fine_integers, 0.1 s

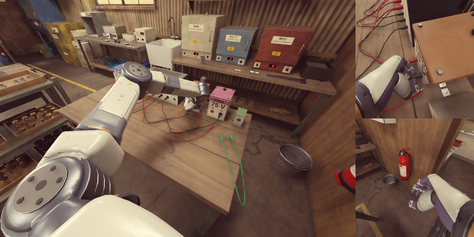R 525 -289 302, 42 28 -86, 55 -84 0, 22, tips 15 29 124, 21 65 126, 4 65 125, -12 66 122, -28 68 109. L 711 385 38, 51 -14 -85, 22 -93 29, 3, tips 14 -34 105, 18 -60 109, 7 -45 63, -10 -43 56, -22 -42 51. Base. Head 39 41. Camera 116 52 545, 59 47 -66, 62 -78 0
52508,-28889,30228,-27707,-8276,-7526,2157,1507,2868,12435,2099,6520,12575,407,6531,12501,-1243,6623,12179,-2751,6784,10919,71057,38529,3775,27874,4308,7348,323,1400,-3405,10521,1794,-5967,10902,661,-4489,6263,-1022,-4316,5565,-2197,-4162,5052,0,0,0,6743,7195

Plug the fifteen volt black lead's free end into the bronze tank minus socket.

52522,-28876,30229,-27709,-8276,-7524,2139,1503,2842,12440,2096,6510,12600,409,6482,12546,-1246,6637,12181,-2744,6769,10917,69832,38724,6041,27911,4357,7331,822,1465,-3154,10538,1792,-6477,10808,661,-4389,6763,-1022,-4066,5865,-2147,-4012,5352,-1,3,0,6746,7201
